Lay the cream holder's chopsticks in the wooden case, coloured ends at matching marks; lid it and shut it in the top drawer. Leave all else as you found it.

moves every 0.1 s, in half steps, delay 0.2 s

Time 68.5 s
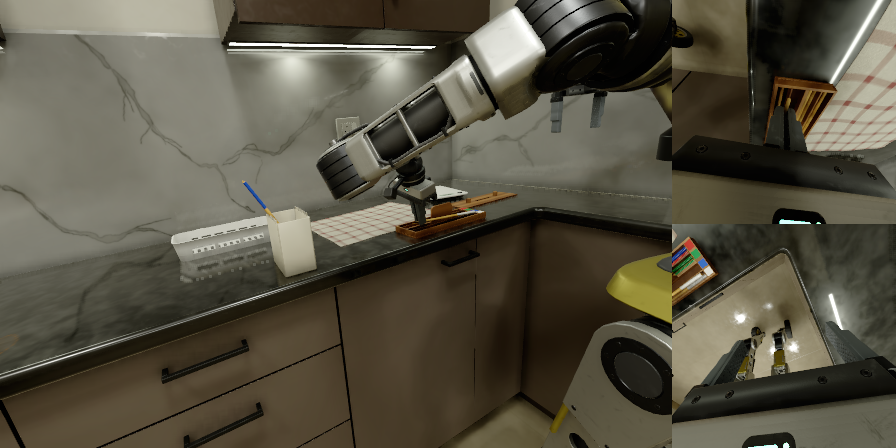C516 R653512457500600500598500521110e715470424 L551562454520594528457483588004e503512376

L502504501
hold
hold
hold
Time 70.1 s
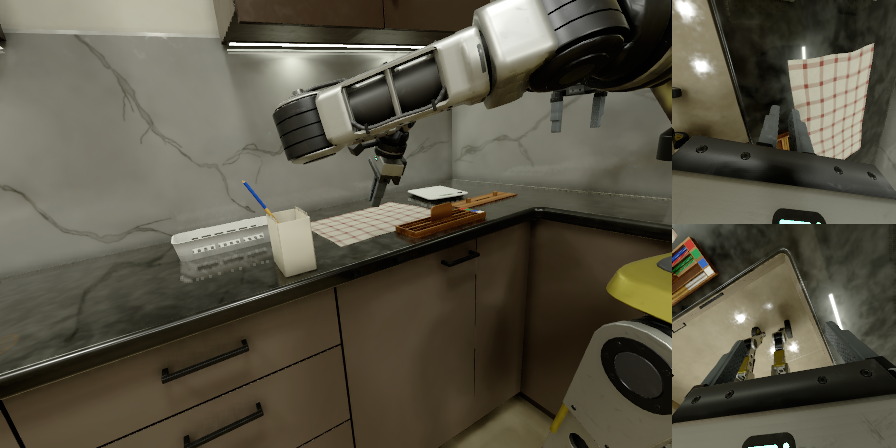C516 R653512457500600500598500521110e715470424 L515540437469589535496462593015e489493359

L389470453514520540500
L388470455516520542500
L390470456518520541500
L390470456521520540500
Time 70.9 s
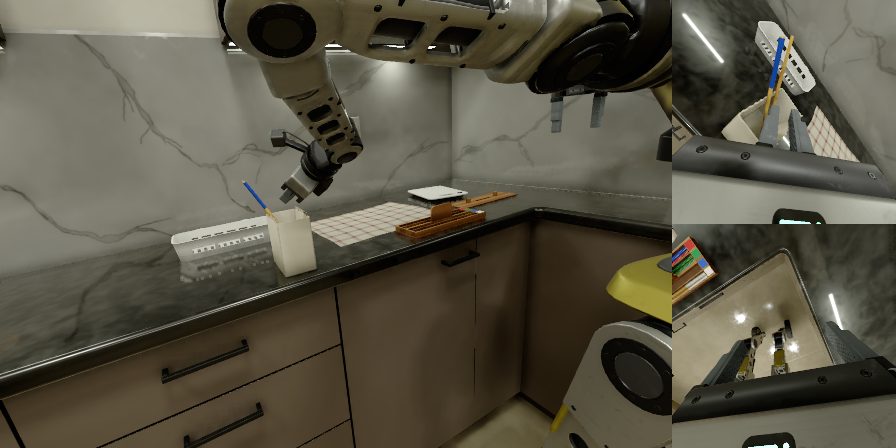C516 R653511457500600500598500521110e715470424 L465526416440545566550456575015e492469316

hold
hold
hold
L490504512
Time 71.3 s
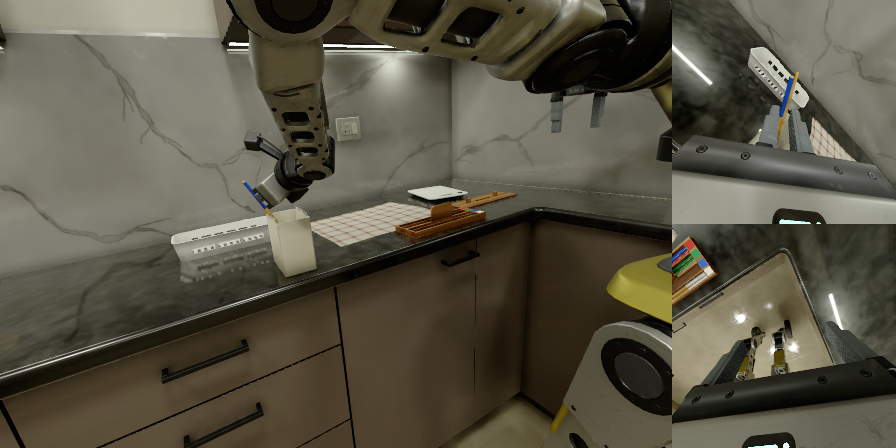C516 R653511457500600500598500521110e715470424 L457523413440534572558457569015e494468311

L481512526
L477514531498498499500
L478512526
L486508517
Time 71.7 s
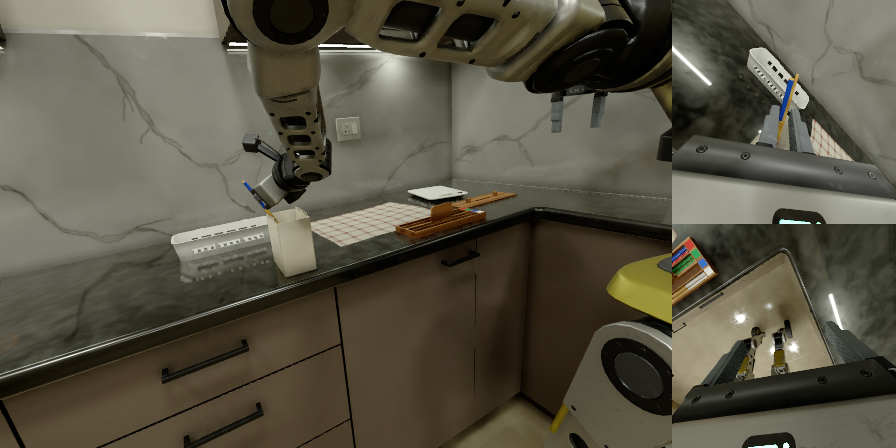C516 R653511457500600500598500521110e715470424 L455525416440534572558457569015e492470314

L492504509500500500485
hold
hold
hold
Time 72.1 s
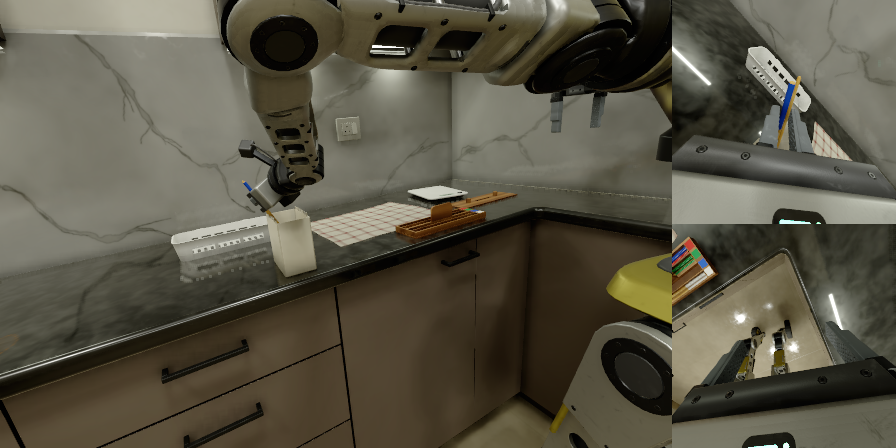C516 R653511457500600500598500521110e715470424 L452526420440535572558457570006e491472318

L502494501501500503500
L505464503496500509500
L509430504493500517500
L516402505490500522500
L521384509488500528500
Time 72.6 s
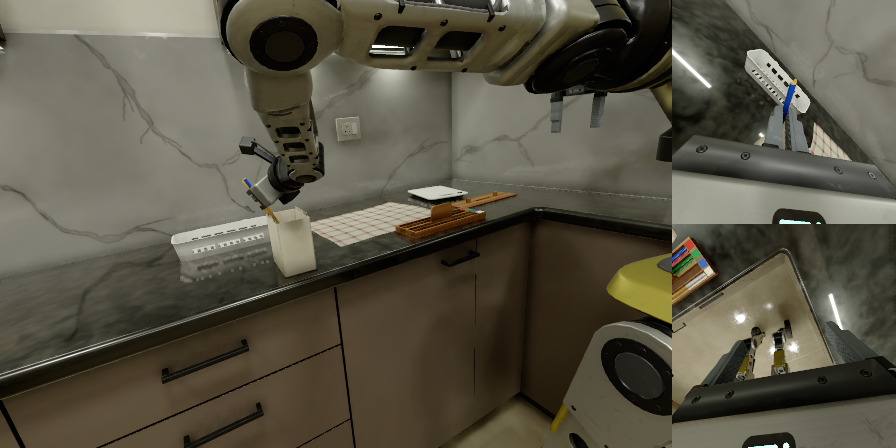C516 R652511457500600500598500521110e715470424 L452523420438534571559460570006e491472317

L526378512487500530500
L533384515487502527500
L554404526478510522500
L576432541471520519500
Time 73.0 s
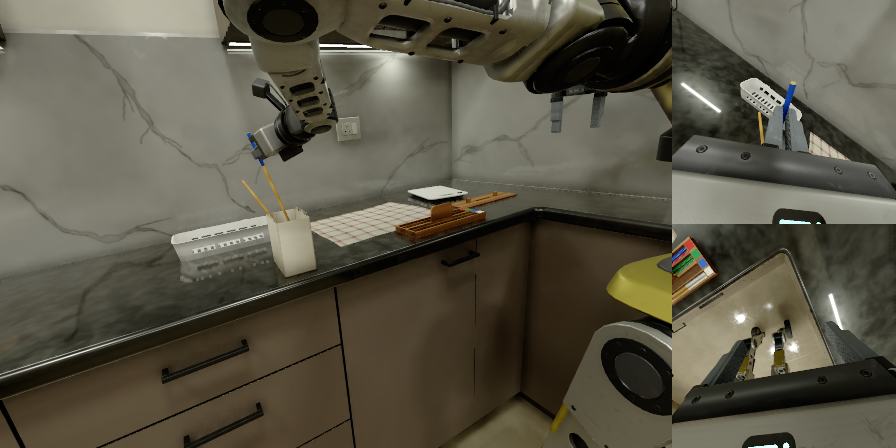C516 R653511457500600500598500521110e715470424 L456499422432527569565478573006e492467314

L596476551464528515500
L607514556462534511500
L608538557461536508500
L607546556461536508500
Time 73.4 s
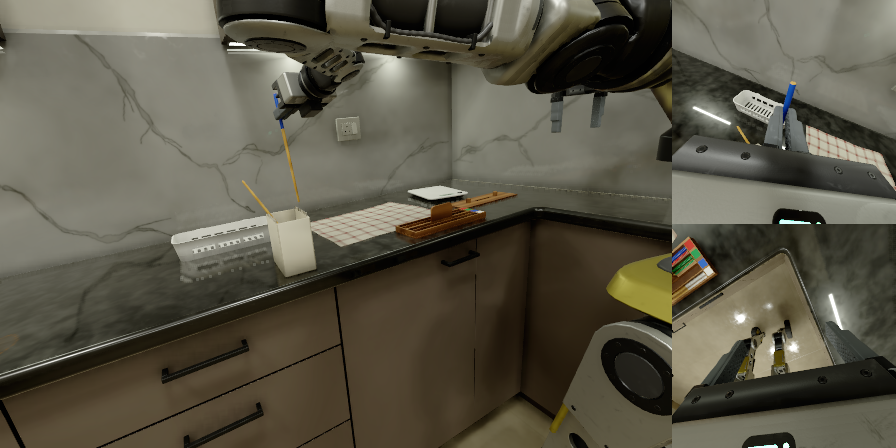C516 R653511457500600500598500521110e715470424 L473484430438532571576503565006e490470321

L606550553463534509500e492568603
L606554551465534510500e504558606
L606556551465534510500e513552607
L604560550465534510500
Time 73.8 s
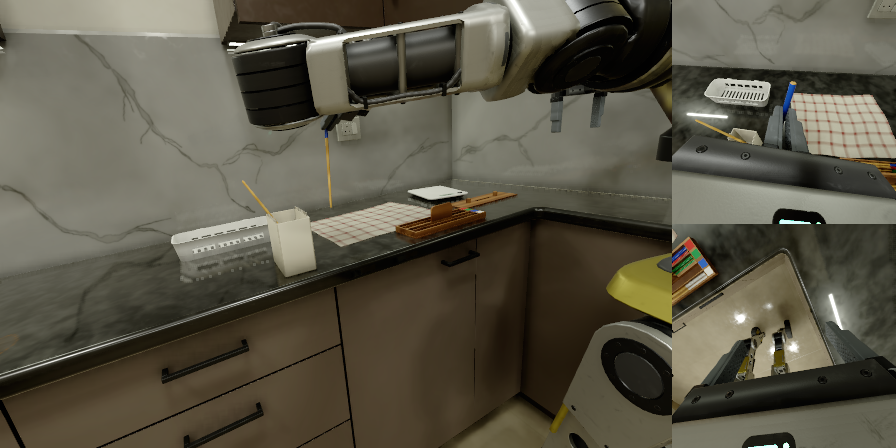C516 R652511457500600500598500521110e715470424 L496494442455551574589523538006e486485341

L603560547465534510500
L603560544466534508500
L602562541466534508500
L601562540466532511500
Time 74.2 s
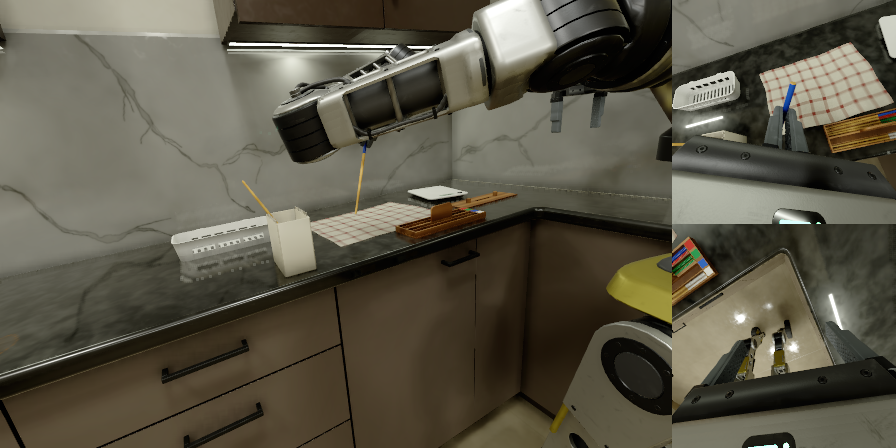C516 R653511457500600500598500521110e715470424 L523509454471569566593538501006e494497371

L602562538466532511500
L600564537465534510500
L598564536465536510500e572502576
L599564535465536510500e580498572
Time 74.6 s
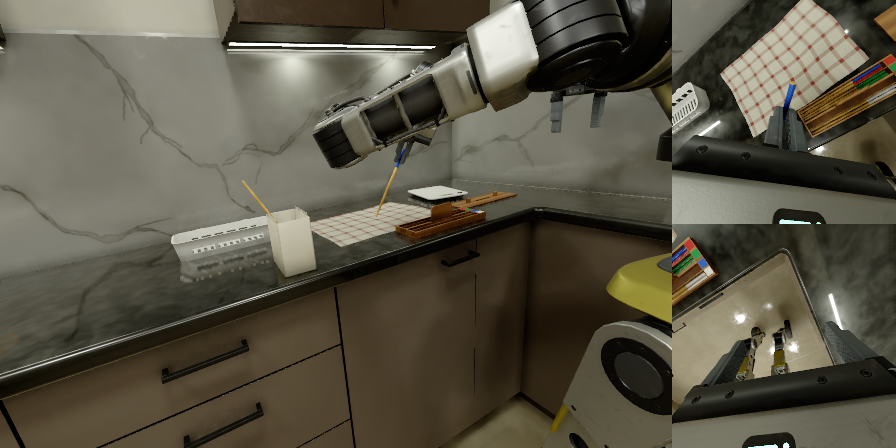C516 R653511457500600500598500521110e715470424 L542521462479582554587541472006e504500386

L599564532465534510500
L599564532463534512500
L594562531463536512500
L588558530466534511500
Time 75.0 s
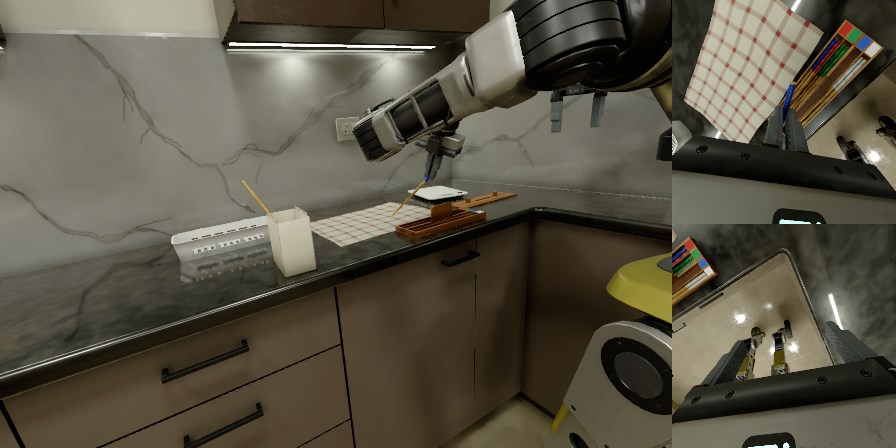C516 R653511457500600500598500521110e715470424 L564535470483593534571535439006e523500403

L572548521472528510500
L554536516478522507500
L529520510488514504500
hold
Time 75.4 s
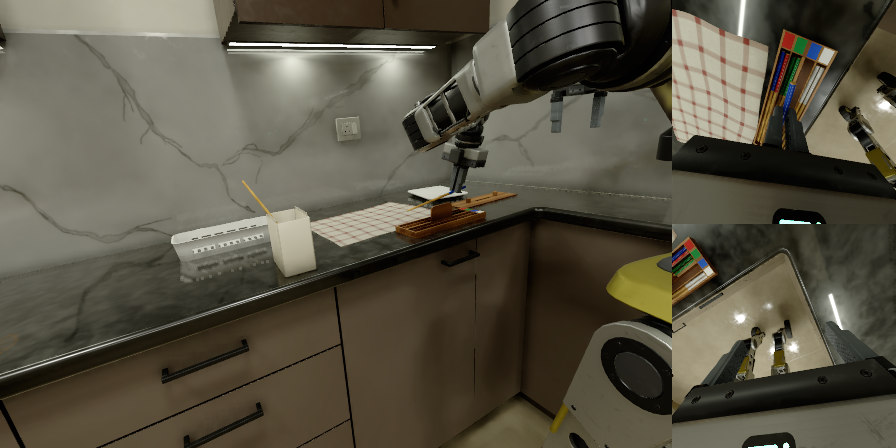C516 R653512457500600500598500521110e715470424 L585549476480597511548520415006e553498414

L499500502
hold
L500502500
L499514497497498505500
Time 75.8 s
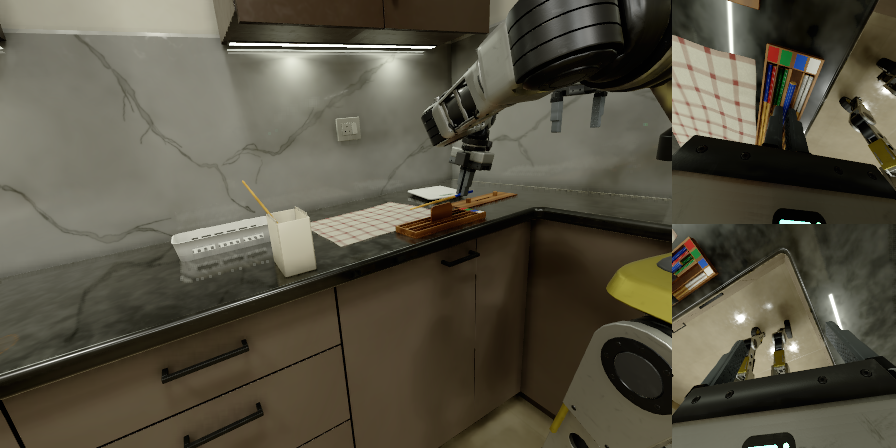C516 R652511457500600500598500521110e715470424 L587550477479597509544517412006e556497414

L499528494496496509500
L499542494
L498552496501498498500
L495544497
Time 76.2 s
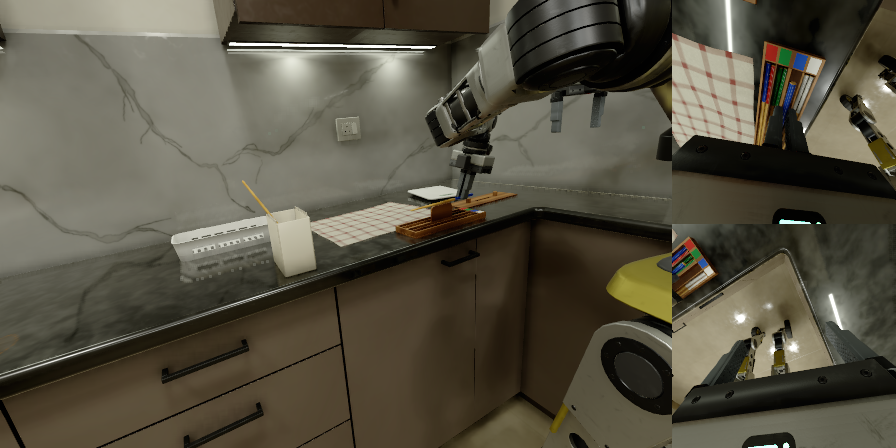C516 R653511457500600500598500521110e715470424 L587554476476597507545517413006e559498414

L494530498502500497500
L497518498502500497500
L497510498501500498510
L498504499501500498509
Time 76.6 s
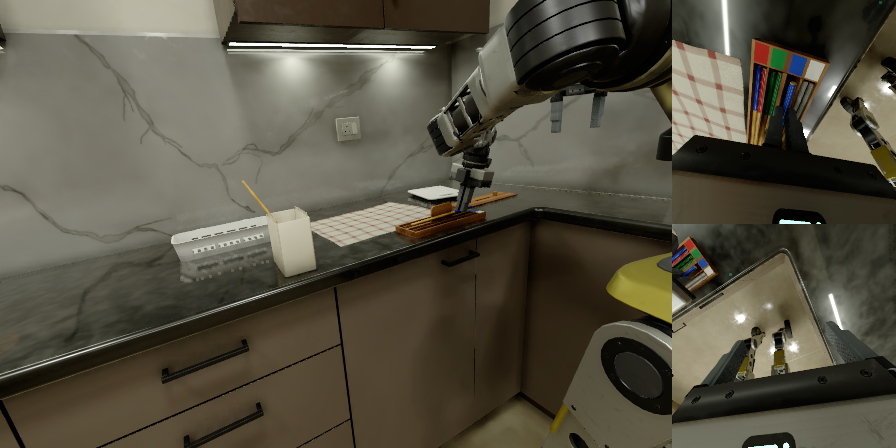C516 R653511457500600500598500521110e715470424 L586563476477597507546518413006e558503413

hold
hold
hold
hold
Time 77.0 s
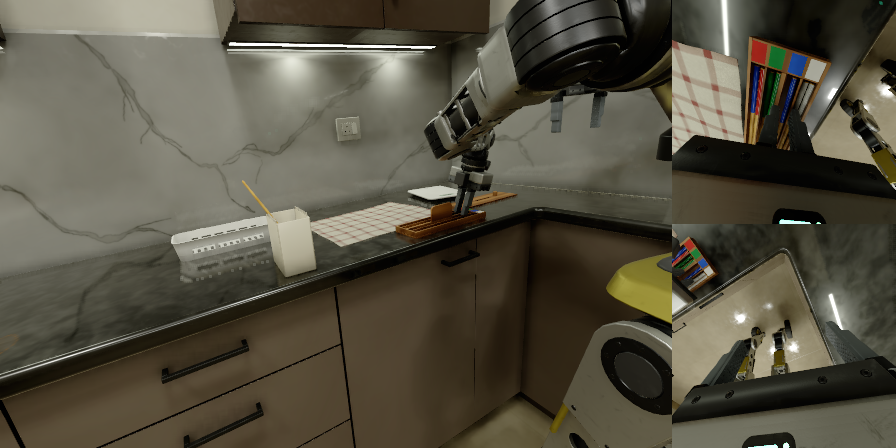C516 R653511457500600500598500521110e715470424 L586564475478597508546518413015e556504412

L497466501498500499500
L491430499499496497500
L471412490509488494500e432472501
L446414476517478489500e398482488
L423428468522468485500
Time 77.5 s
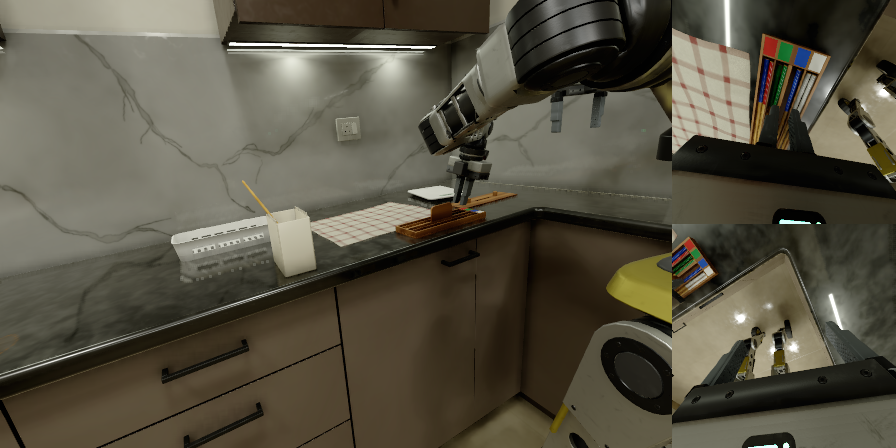C516 R653512457500600500598500521110e715470424 L585554475480598509549518414015e554501413

L408444461527460482500
L402456457529458481500
L399462457529458481500
L396466458528458480500
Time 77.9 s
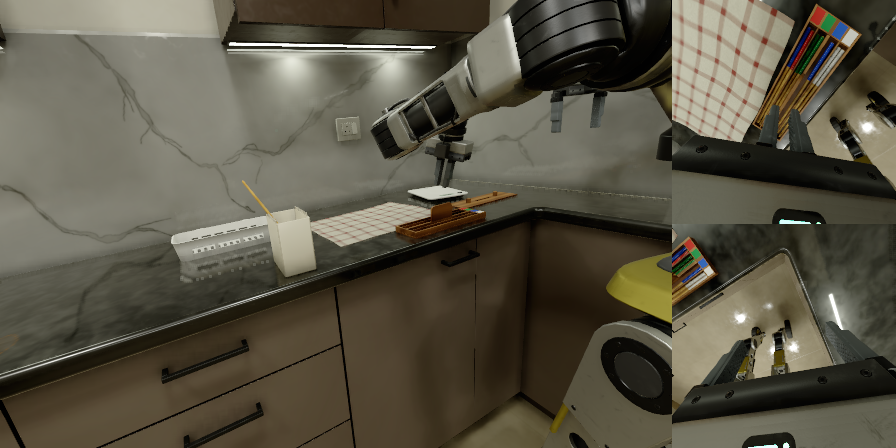C516 R653512457500600500598500521110e715470424 L567539468487597523571525434015e529500406

L394470457528458480500
L396474455528458483500
L394476454528458483500e425490388
L391478454529458481500e432478378
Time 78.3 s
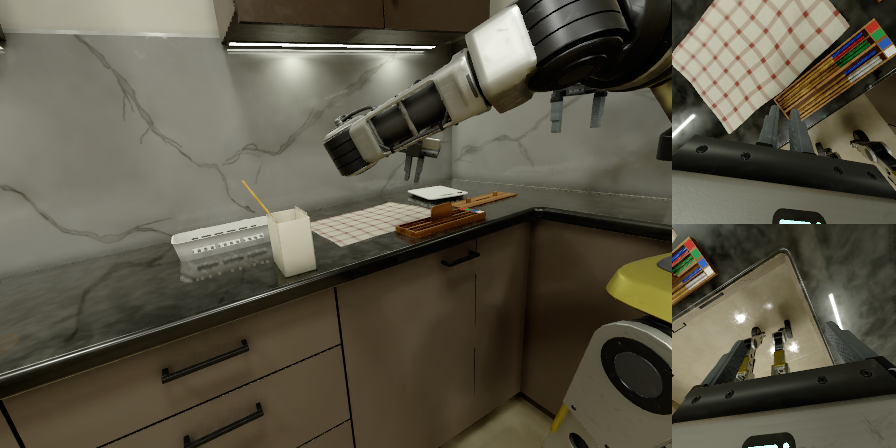C516 R653511457500600500598500521110e715470424 L544532458491591541591524466015e506503387

L391480454529458481500
L391482454527458482500
L389484453527458482500
L388484452528458483500
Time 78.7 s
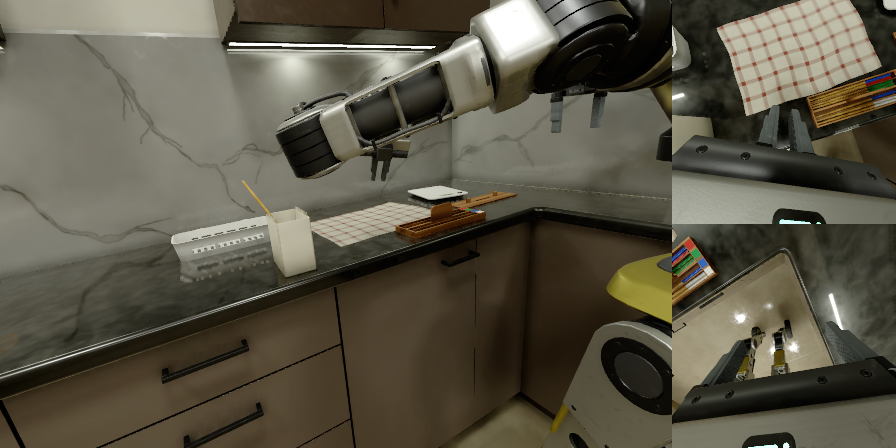C516 R652512457500600500598500521110e715470424 L520527448488581557599514502015e491499360

L389484451528460483500
L389486451528460483500
L386486451528458483500
L386486451529458481500e523424436
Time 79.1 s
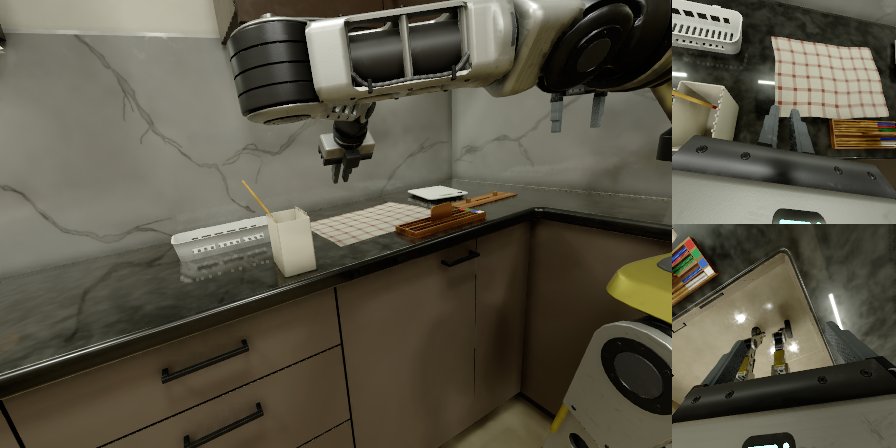C516 R652511457500600500598500521110e715470424 L495523437478570568594496534015e487482334

L387484449531458482500
L387484449530458484500
L392486450528458483500
L409488459523466484500
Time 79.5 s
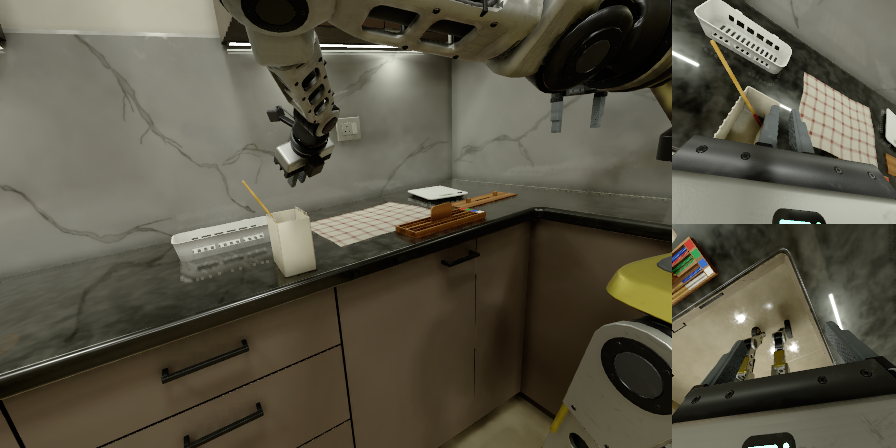C516 R653511457500600500598500521110e715470424 L467520425462557573574471561015e492463317

L433490470517476489500
L465494484509486494500
hold
L500500500
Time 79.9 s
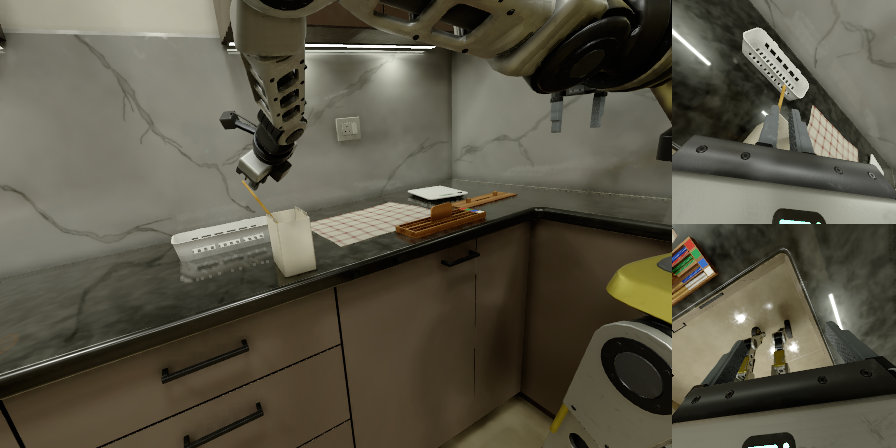C516 R652511457500600500598500521110e715470424 L452518418453551572558457568015e494463313

hold
L499502502
L491510513499498502500
L483520525
L482522531
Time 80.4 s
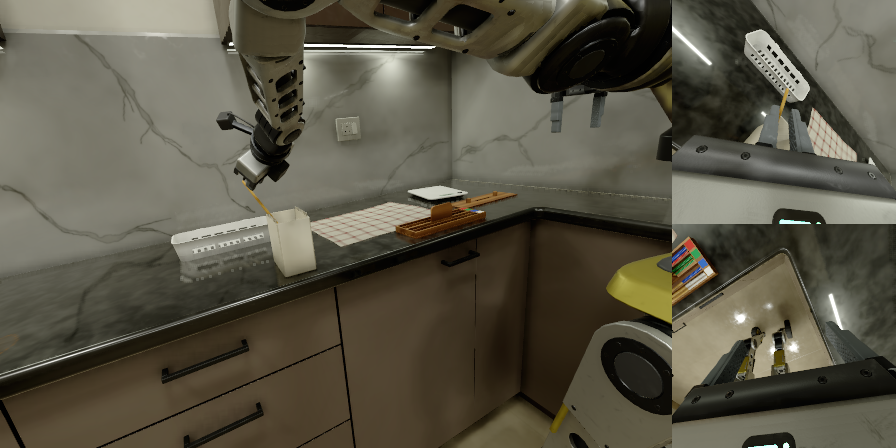C516 R653511457500600500598500521110e715470424 L452518418453551572558457569015e494463313

L482520527
L488512518
L493506510502500501485
hold
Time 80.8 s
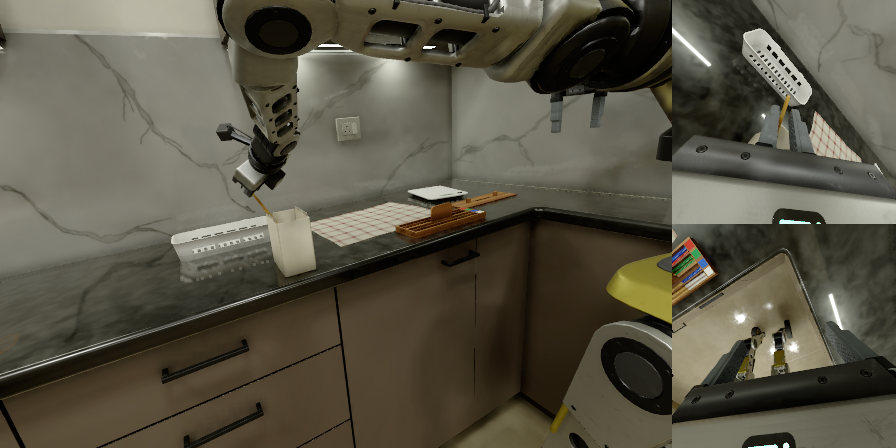C516 R653511457500600500598500521110e715470424 L448523424452551571558457570015e491469319

hold
hold
L500496500
L494466498498500503500
L489428495497500505500
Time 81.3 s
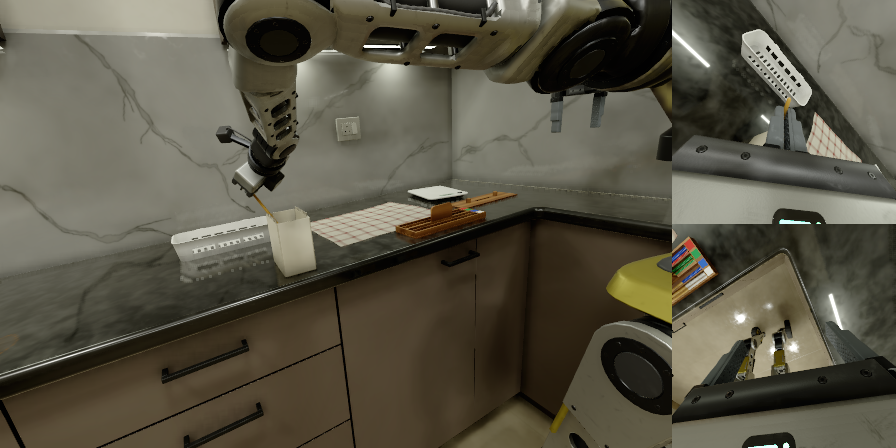C516 R653511457500600500598500521110e715470424 L447523425452550572558457569004e490470320

L490400493496500507500
L491384496497500508500
L494378498497500508500
L504380501498498506500e505488496
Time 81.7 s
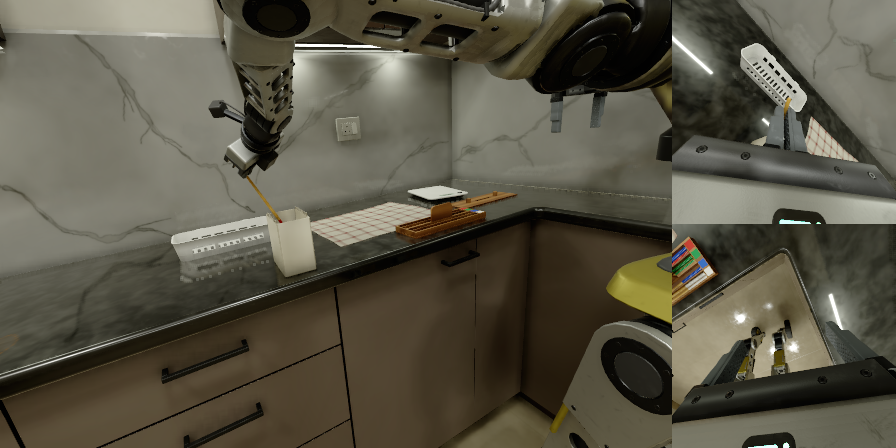C516 R653511457500600500598500521110e715470424 L445506424449550570560461570004e492463317

L534404510502490494500e496508507
L566436520504482479500
L589492528503478466500
L602540531501476455500
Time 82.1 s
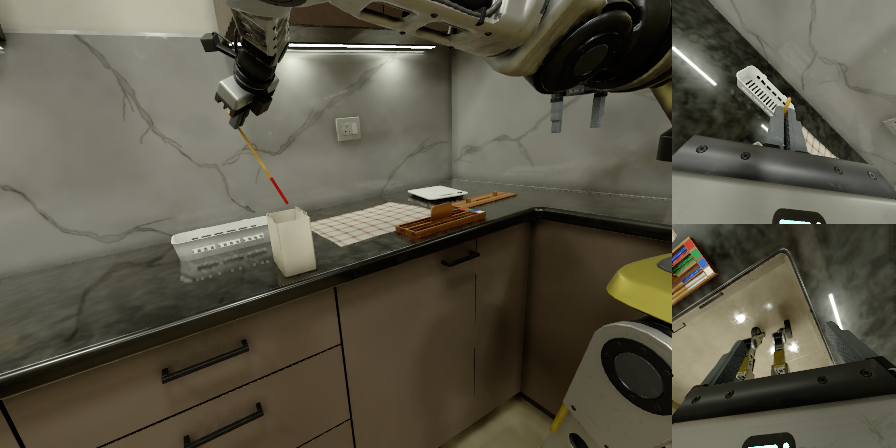C516 R653511457500600500598500521110e715470424 L448484425447550568557462572004e493462317

L602568531498476453500
L599576532495480453500
L597580531494482455500
L598580529494484455500e505570575
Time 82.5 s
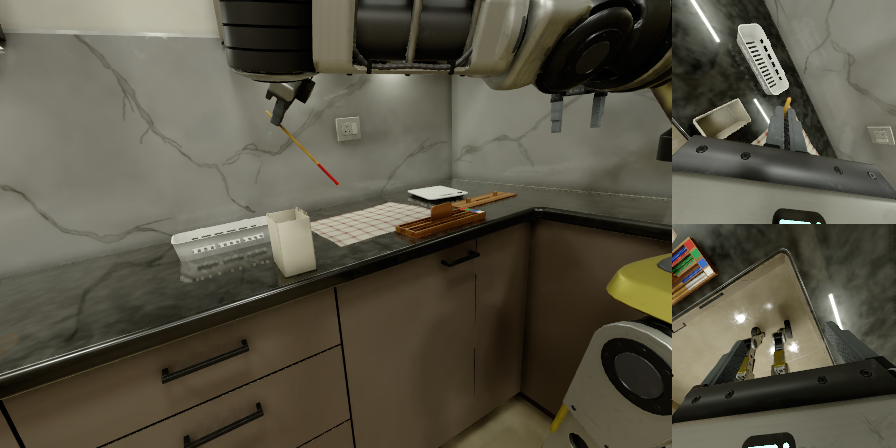C516 R653511457500600500598500521110e715470424 L470489431453565560530448580004e487476330

L599582527493486457500e512558565
L598582529492486458500e517556562
L598582529490486460500
L596580530490488460500
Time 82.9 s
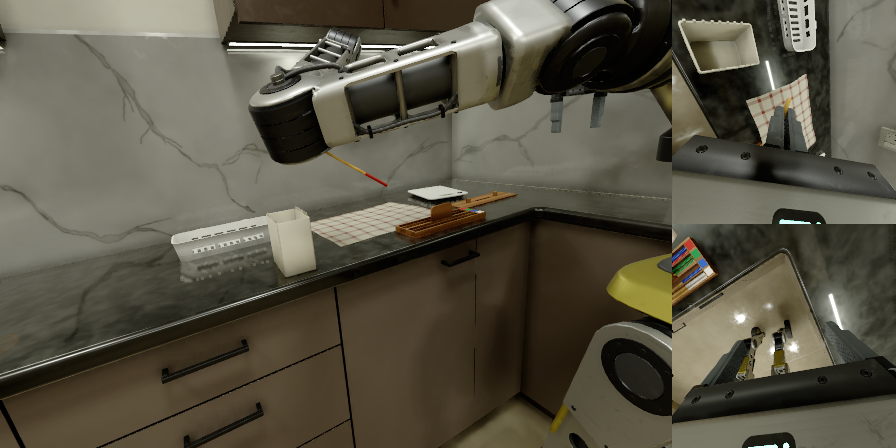C516 R653511457500600500598500521110e715470424 L492507438472581552501446584004e488494347

L596580530491488463500
L598578529490488465500
L599576532490490465500
L598574533489492466500
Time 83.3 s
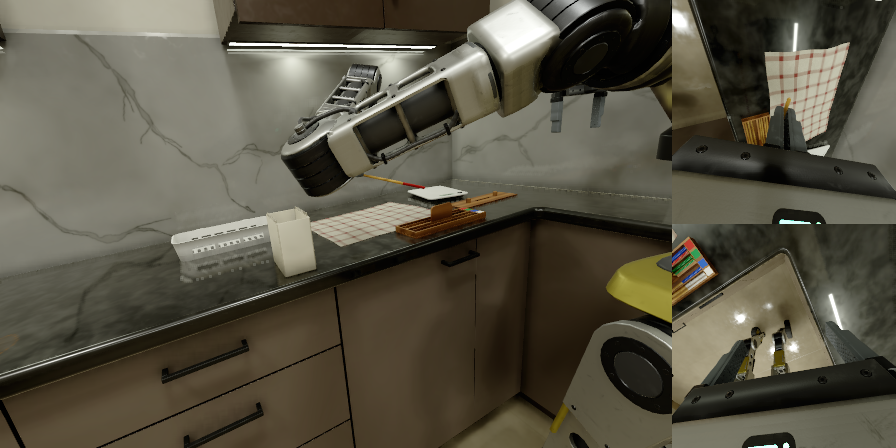C516 R653511457500600500598500521110e715470424 L516527445495590542475458587004e496510362

L597572535488492471500
L596566537489494473500
L580554531490496479500e542528538
L556538525491496485500
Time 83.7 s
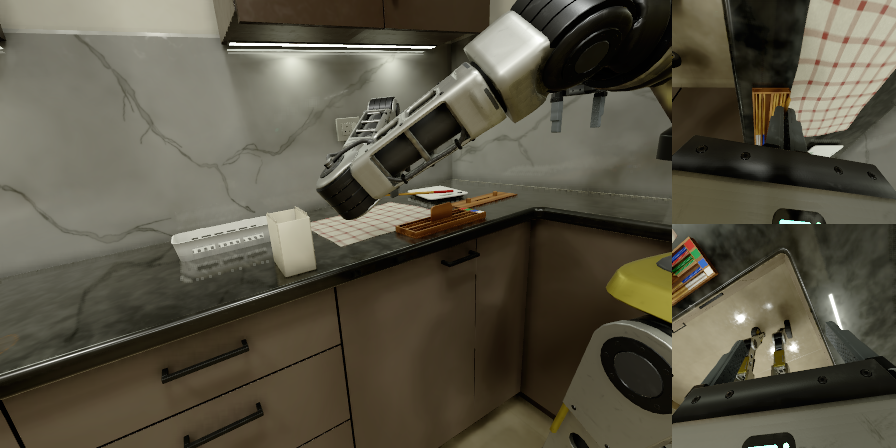C516 R653511457500600500598500521110e715470424 L535541452513593535461472588004e504518370

L529518514497498491500
hold
L500500500
hold
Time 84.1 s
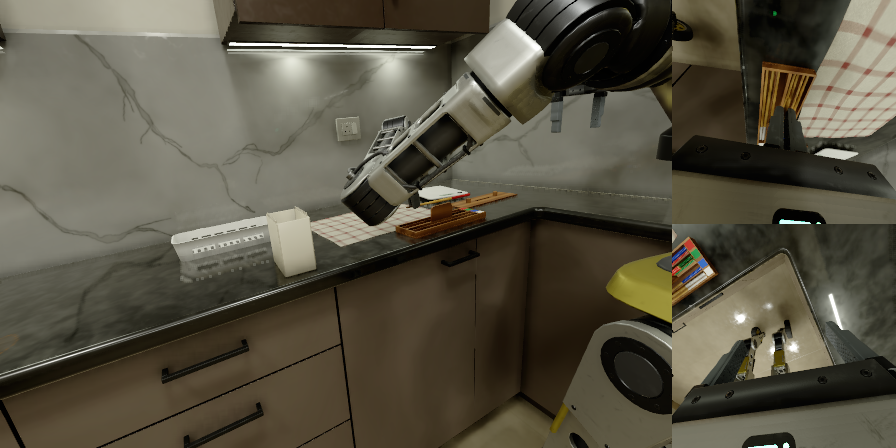C516 R653512457500600500598500521110e715470424 L548550457524593530456483588004e512523377

L498500499
L497506498503502492500
L495516497507502486500
L497538498505502489500
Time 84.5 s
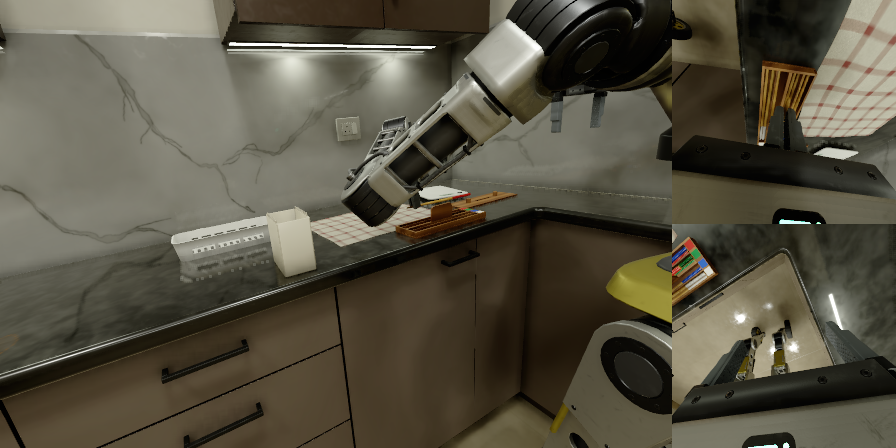C516 R653511457500600500598500521110e715470424 L548551457525592530456483588004e511523377

L501554503501502498500
L503550507
L504536505498500503500
L502520504
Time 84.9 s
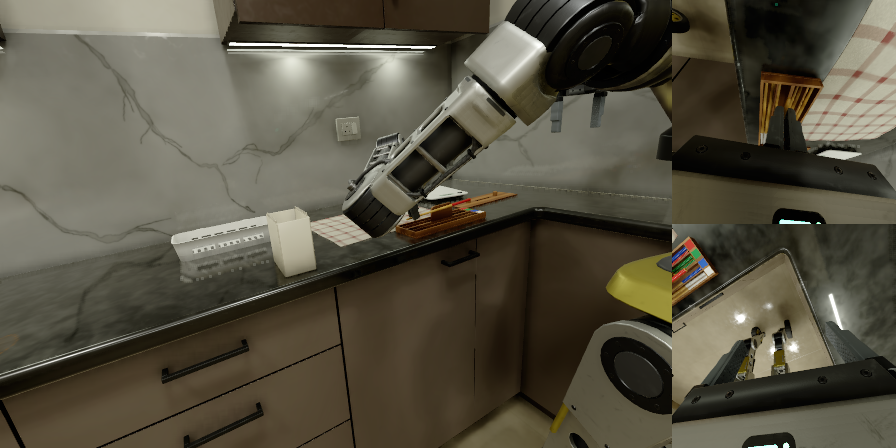C516 R653511457500600500598500521110e715470424 L548560457530590532457483589004e512526372

L502510504499500502511
hold
L502500501
hold
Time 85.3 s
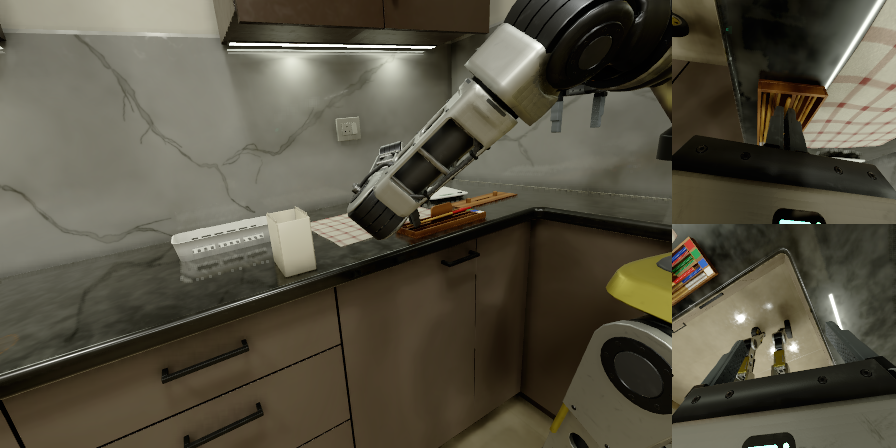C516 R653511457500600500598500521110e715470424 L548564458529591531457483589014e513528373

hold
L500500500
hold
hold
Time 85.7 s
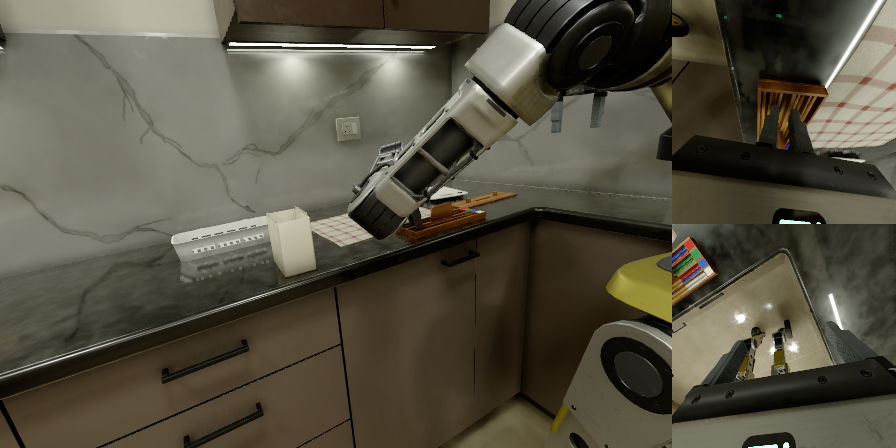C516 R653511457500600500598500521110e715470424 L548564458529591531457483589015e513528373

R492510512498516506500 L502476479497498505508
R482520524495532511500 L502456453491496511539
R475526531495544516500 L502468420484498513500
R471530536495550518489 L504494392478500515529
R470532538495554518500 L505512381479500517500e470494451
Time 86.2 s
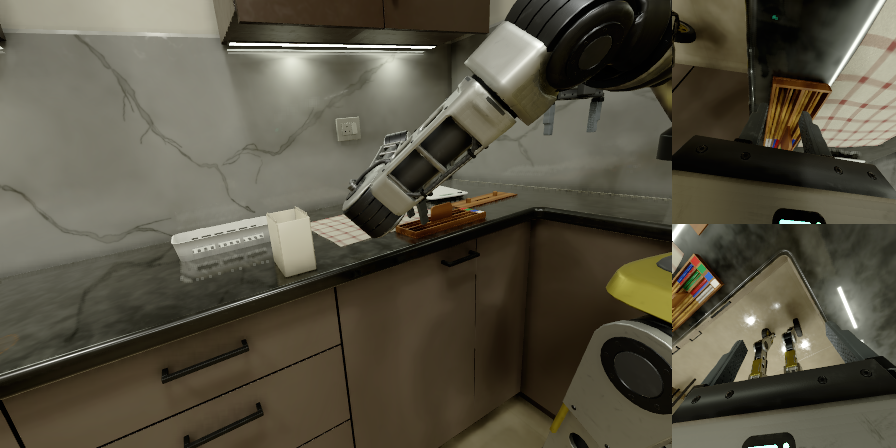C516 R649515461492600498600508500110e714472425 L549557448522594526457486589054e510526370

R470532538493554517490 L503522380482500517506
R472532539493552517500 L503530380481500514500
R471530541495552518490 L502532381482500512500
R471530541494554520500 L501532383484502513500
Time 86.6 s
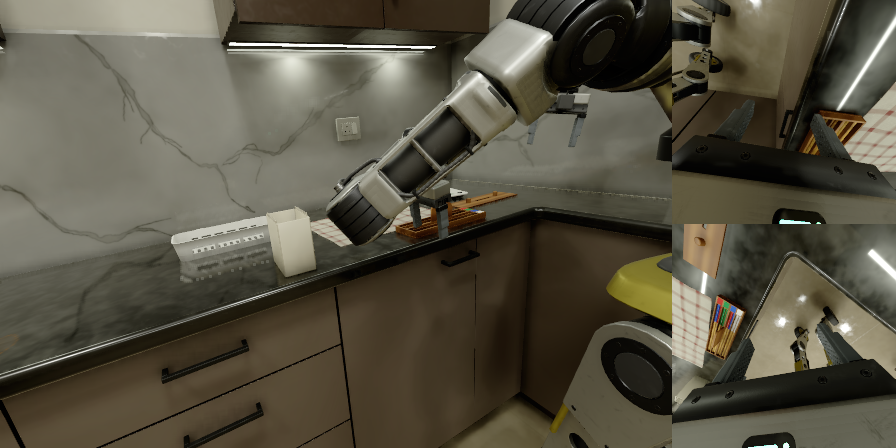C516 R643522469480598498592518464089e712475427 L550561425512598514458492590079e505525361

R471530541494554520490 L501530386487502513500
R472530542495552518500e491512506 L500524406489502509500
R472530542495552518490 L499518432491502506500
R472532542495554518500 L500510464495500504500
